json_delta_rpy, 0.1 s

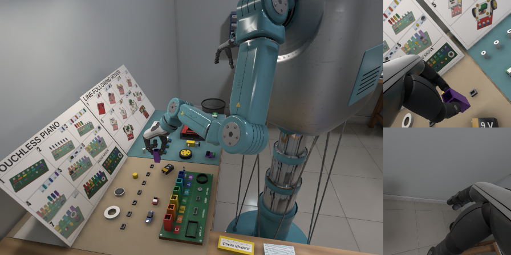R 543 -165 255, 0 0 -100, 100 0 0, 96, tips 15 -12 123, 21 106 124, 4 106 125. L 304 422 94, 0 0 -100, -72 -70 0, 8, tips 15 -31 124, 15 -62 125, 7 -45 63. Base. Camera -376 774 668, 67 -52 -53, -62 -78 -2

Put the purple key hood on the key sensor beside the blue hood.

{"left": {"position": {"x": -21.1, "y": -9.8, "z": 5.8}, "rotation": {"roll": -0.2, "pitch": -0.2, "yaw": -0.7}, "grip": 0.00}}
